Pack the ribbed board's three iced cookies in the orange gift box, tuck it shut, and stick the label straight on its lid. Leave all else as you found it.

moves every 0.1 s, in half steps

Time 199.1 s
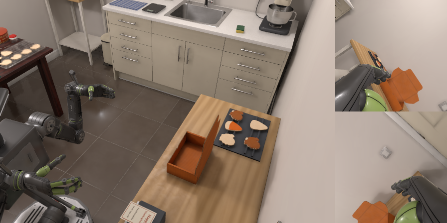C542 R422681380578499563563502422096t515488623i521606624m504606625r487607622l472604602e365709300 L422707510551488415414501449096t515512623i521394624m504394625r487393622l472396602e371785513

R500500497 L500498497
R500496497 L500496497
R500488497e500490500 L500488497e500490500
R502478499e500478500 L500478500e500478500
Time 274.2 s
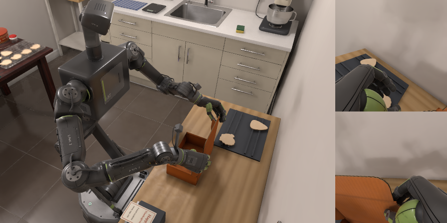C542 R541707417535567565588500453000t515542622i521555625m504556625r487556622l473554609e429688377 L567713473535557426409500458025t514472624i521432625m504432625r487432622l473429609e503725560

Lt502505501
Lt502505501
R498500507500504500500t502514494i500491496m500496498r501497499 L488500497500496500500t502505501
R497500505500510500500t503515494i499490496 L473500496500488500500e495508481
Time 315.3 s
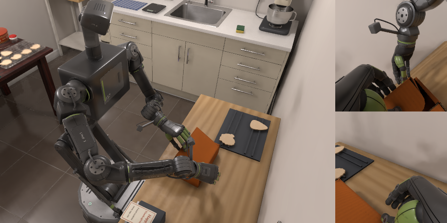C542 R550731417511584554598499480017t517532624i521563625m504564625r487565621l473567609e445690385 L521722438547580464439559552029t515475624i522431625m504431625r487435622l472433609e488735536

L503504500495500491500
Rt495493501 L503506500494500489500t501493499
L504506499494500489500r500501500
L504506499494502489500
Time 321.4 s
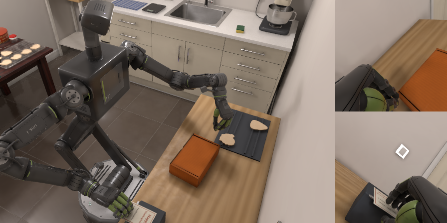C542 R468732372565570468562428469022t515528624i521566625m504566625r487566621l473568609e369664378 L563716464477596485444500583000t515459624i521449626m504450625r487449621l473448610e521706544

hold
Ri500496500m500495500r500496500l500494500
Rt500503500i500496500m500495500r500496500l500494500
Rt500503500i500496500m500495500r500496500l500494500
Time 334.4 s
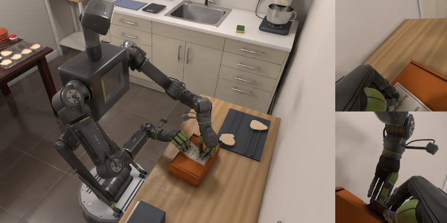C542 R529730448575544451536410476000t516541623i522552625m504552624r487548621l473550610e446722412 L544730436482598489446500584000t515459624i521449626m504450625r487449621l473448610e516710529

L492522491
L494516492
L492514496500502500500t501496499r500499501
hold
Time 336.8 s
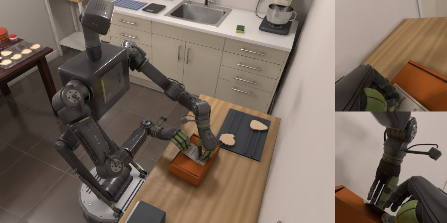C542 R529729448572549451541413473009t516533624i522557625m504557624r487553621l473557609e446722411 L544732434483598489447501585000t515459623i522449625m504454623r488453619l473448610e515711528

R494496505503498503500 Lt500493498i499504499m500498502
R494496505503498503500t499501500 Lt501486495i499508497m500500501
R494496505503500503500t499501499 Lt503479492i498512495m500501500
Rt499501499 Lm500501500
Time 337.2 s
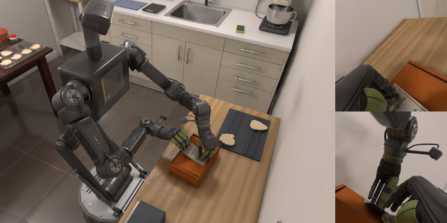C542 R528729448571552452543414471008t516534624i522557625m504557624r487553621l473557609e446722411 L543732434483598489447501585000t515457623i521450626m504454622r488454619l473448610e515711528

R494496505501500502500t499501499
R494498502501500502500t500500501i500502500m500502500r500508500l500507500
Rt500499501i500503501m500503501l500506500 Lt503482492
Rm500503501l500506500
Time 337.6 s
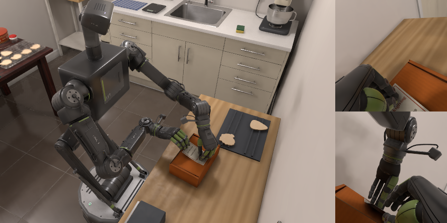C542 R527729449571553453544415471010t515534624i522559625m504560625r487560621l473562609e445722412 L543732434483598489447501585000t515456623i520449626m504454623r488453619l473448610e515711528

R500498500t500499501i500502501 Lt502486494i500510496m500500501
Rt500499500 Lt501495498i500505498m500498502
Lt500501499i500502499m499496502
Li500502499
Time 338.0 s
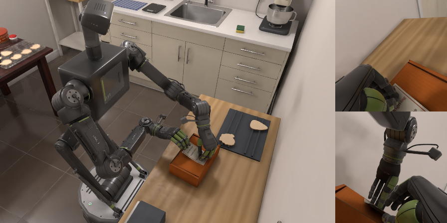C542 R527728449571553453544415471012t515533624i522561626m504561625r487561621l473564610e446722412 L543732434483598489447501585000t515458623i521449626m504454623r488453619l473448610e515711528

R501498502
hold
hold
hold
R497498503
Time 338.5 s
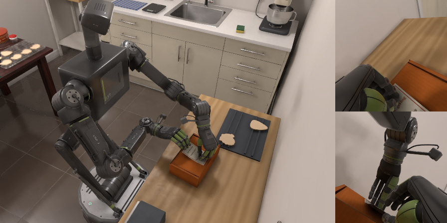C542 R528728449571553453544415471012t515533624i522561626m504561625r487561621l473564610e446722412 L543732434483598489447501585000t515459623i522449625m504453622r488453619l473448610e515711528

R493498503
R491500505
R493500503
R494498505
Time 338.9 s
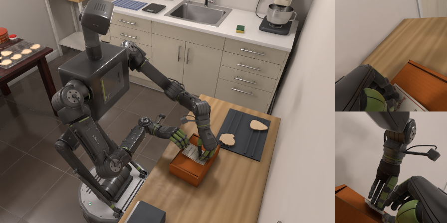C542 R526728450571553453544415471012t515533624i522561626m504561625r487561621l473564610e445723412 L543732434483598489447501585000t515459623i522449625m504453622r488454619l473448610e515711528

R494498505e491510505
R493500503e485514507
R493500503e487512506
Re493506503
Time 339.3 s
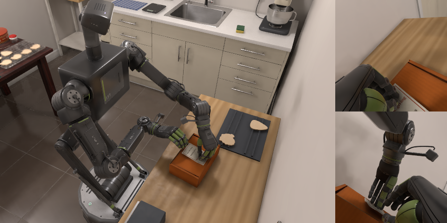C542 R525729451571553453544415471012t515533624i522561626m504561625r487561621l473564610e443725413 L543732434483598489447501585000t515459623i522449625m504453622r488454619l473448610e515711528

R498498501
hold
hold
R481494502501498502500 Lm500497503
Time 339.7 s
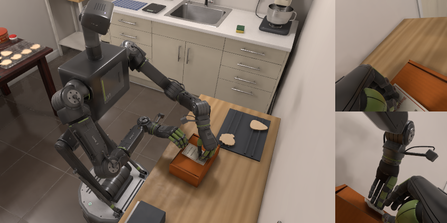C542 R525728451571553453544415471012t515533624i522561626m504561625r487561621l473564610e443725414 L543732434483598489447501585000t515459623i522449625m504453622r488454619l473448610e515711528

R465490498503494503500
R461488470503484507500
R464486442503476510500 Li499502499
R478486425504474512500e440440394
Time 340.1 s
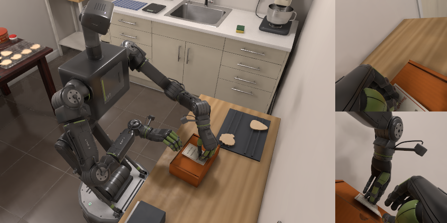C542 R517726443573559464553419475012t515533624i522561626m504561625r487561621l473564610e434722402 L543732434483598488447501585000t515459623i521449625m504454623r488454619l473448610e515711528

R496490421507474512500e443426400
R521496427507474512500e450428419 Li500503500
R535504436506476511500t500499500i499501499m500501500r500502500e465434441
R532512451505482509500e478454464
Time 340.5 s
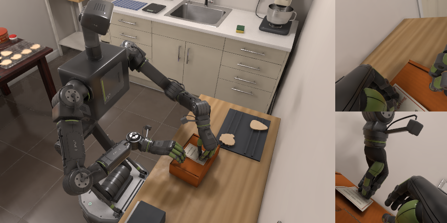C542 R522727428572566480564425483013t515533624i521561625m504561625r487562621l473564610e424707384 L544732434483598489447501585000t515459623i522449626m504454623r488454619l473448610e515711528

R524516466502488506500t500497500i500503500m500502500r500502500l499502500
R513520482501494504500m500502500
R505522493
R498514501
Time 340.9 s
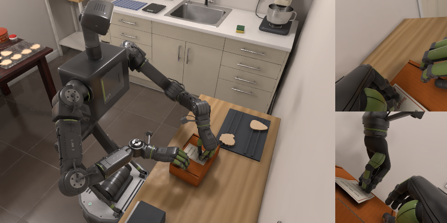C542 R524731425571568484566427485013t515535623i521563625m504563625r487563621l472566610e421704381 L543732434484598489447501585000t515459623i522450626m504454623r488454619l473448610e515711528

R500510503500500500500
R501506502t500493502
Rt500492503
R501506502t501491503
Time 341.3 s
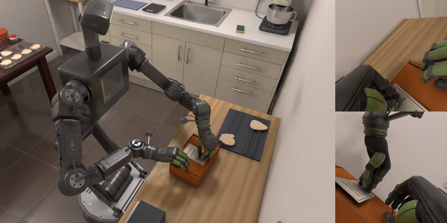C542 R524731425572568484566427485013t515536623i521564625m504563625r487563621l472566610e421704381 L543732434484598489447501585000t515459623i522450626m504454623r488454619l473448610e515711528

R500510500t501490503 L503508510
R500514500t501489503 L506506521
R500514500t500487503 L496506534
Rt499485503 L479506540
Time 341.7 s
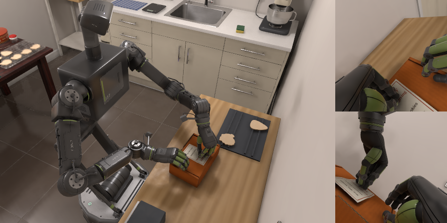C542 R524731424572568484566426485011t517538623i521564625m504563625r487563621l472566610e420704381 L543732438483598489447501585000t515459623i522450626m504452624r488450621l473448610e515712531

R501512502498502501500t499483503 L463508540m500498501
Rt498481503 L453508538t500497500
Rt498480503 L446510538m500499501
R501514502t498480503 L448508534
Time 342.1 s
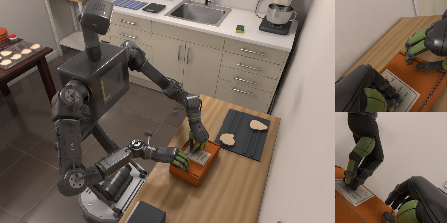C542 R524731424572567484565426484012t516536623i521564625m504563625r487563621l472566610e421704381 L533732445484598488447501585000t515459624i522449626m504451625r488450621l473448610e512717539

Rt498479503 L451508519i499503499
Rt498478503 L457506501
Rt498477503 L468506479
Rt498476503 L481506464
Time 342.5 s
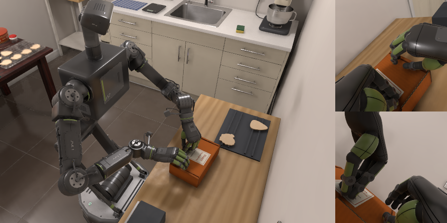C542 R524731424572567483565426484013t515535623i521564625m504563625r487563621l472566610e421704381 L525733444483598488447501585000t514459624i521449626m504452624r488451620l473448610e510719539

Rt498475503 L508504463
Rt498474503 L532504464m500498501
L548502467m500498501
Rt498473502 L552502469
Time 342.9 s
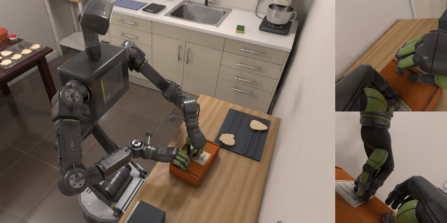C542 R524730424572567483565426484014t516534624i521564625m504563625r487563621l472566610e421704381 L532732436483598489447500585000t515459624i521450626m504453624r488452620l473448610e512716531

Rt498472502 L553504467
L550500470
Rt497472503 L539482484
R497516503t497471502 L527460499498500501500i500502499
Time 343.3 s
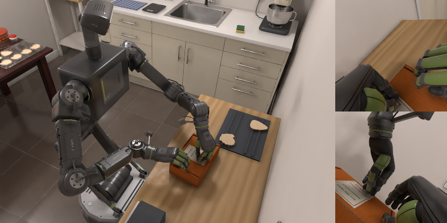C542 R525730424572567484565426484015t516533623i521564625m504563625r487563621l472566610e421704381 L541730431482598489447500585000t514459624i521450626m504451625r488450621l473448610e514710525

R497504503 L522446524495496504500t500500499i500500499m500497500r500497501l499498500
R496488501t497467501i500503500m500503500r500503500l500503500 L524446550492490506500t500504500i500496500m500494501r500494500l500495500
R486468496501500504500t497469501 L531452577489484512500t500515500i500485500m500485500r500483501l499485500
R475454484501500504500t497469499i500507500m500508500r500508500l500507500e482462478 L536462596487478516500t500508501i500490501m500492501r500492500l500493500
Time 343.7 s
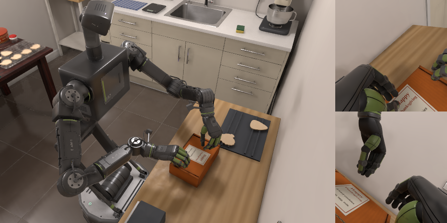C542 R524726424571568484566427484036t514514626i521566625m504565625r487566621l472568610e420702380 L547720440478596483441501581005t514464624i521444626m504444625r488442622l472441610e517709532

R457454468499500506500t499477497i500509500m500509500r500510500l500509500 L537468601487476516500t500515500i500484500m500485500r500491499l499486500
R442458457501500507500t499481495i500515500m500515500r501512501l500515500 L539470600486476514500t500505500i500495499m500494500r500496499l500494500
R438464452501500507500t501508500r500511500 L536472596486478514500t500515500i500486499m500486500r500484500l501487500
R444470455501500507500t501515502i500510500m500510500r500511500l500509499 L535474588487480516500t501503501i500496500m500496500r500493501l501495499
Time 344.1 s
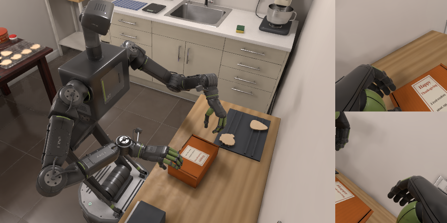C542 R511717413567572484570431484070t514496623i521581626m504581625r488581622l472584610e407690374 L556713464471590466426501567037t514480624i521427625m504428625r487427622l472426610e517712549

R458478467502500506500t501516502l500505499 L527480568492484512500t501513500i500486500m500486500r500486500l501486499
R472486479501500504500t501508500 L519486546495490507500t501511500i500489500m500488500r500488500l500487500
R487494490 L508494522t500510500i500490500
L502498506498498501500
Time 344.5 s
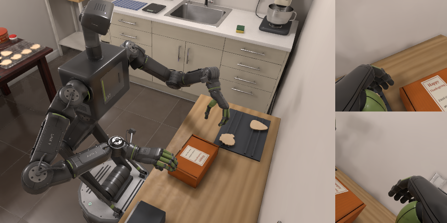C542 R506715409565574485572433483062t515508624i521585626m504585625r487586622l472588609e398684372 L560711472469587461421500562061t515491624i521415625m504415625r487414622l472412610e516712556

Lr500499500
R498498501
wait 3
R497498503 L496498501
hold
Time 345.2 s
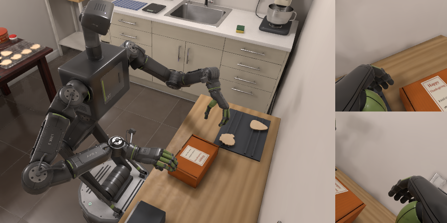C542 R506715409565574485572433483062t515508624i521585626m504585625r487586622l472588609e398684372 L560711471469587460421500561062t515492625i521415625m504415625r487414622l472412610e516712556

L498498501
hold
hold
hold
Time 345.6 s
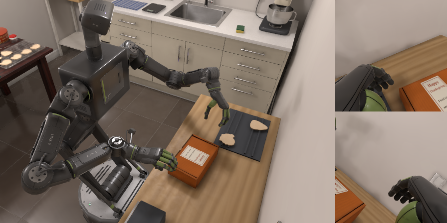C542 R506715409565574485572433483062t515508624i521585626m504585625r487586622l472588609e398684372 L560711471469587460421500561062t515492625i521415625m504415625r487414622l472412610e516712556

hold
hold
hold
hold
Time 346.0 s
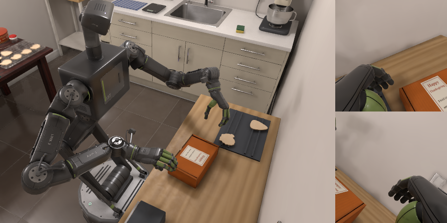C542 R506715409565574485572433483062t515508624i521585626m504585625r487586622l472588609e398684372 L560711471469587460421500561062t515492625i521415625m504415625r487414622l472412610e516712556

done
